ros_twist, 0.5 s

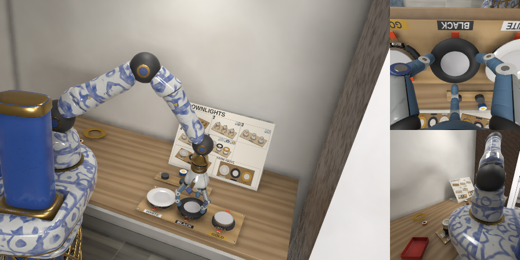R 84 -489 52, 0 1 -100, 72 70 1, 89, tips 0 -52 146, 46 26 147, -46 26 147. Base. Camera -986 -443 899, 89 -1 -45, 5 -99 13

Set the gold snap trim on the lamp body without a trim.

twist: {linear: {x: 0.113, y: 0.118, z: 0.082}, angular: {x: 0.00, y: 0.00, z: 0.00}}
gripper: {position: 0.095}
thumb: {thumb_x: 0.000, thumb_y: -0.008, thumb_z: 0.000}
index: {index_x: 0.004, index_y: 0.002, index_z: -0.002}
middle: {middle_x: -0.002, middle_y: 0.002, middle_z: -0.001}
cmd_vel: {linear: {x: 0.000, y: 0.000}, angular: {z: 0.000}}
